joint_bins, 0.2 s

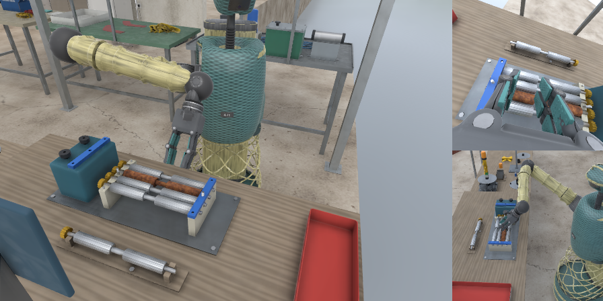R joints 126 42 70 122 -106 -86 -83, 719 -143 183, 63 -22 -75, -32 -95 1, 40. Torso joints 454. Base. Camera 1387 -12 703, -81 1 -58, -1 100 4

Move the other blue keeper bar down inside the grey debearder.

122 110 130 120 127 129 139 100 128 128 128 128
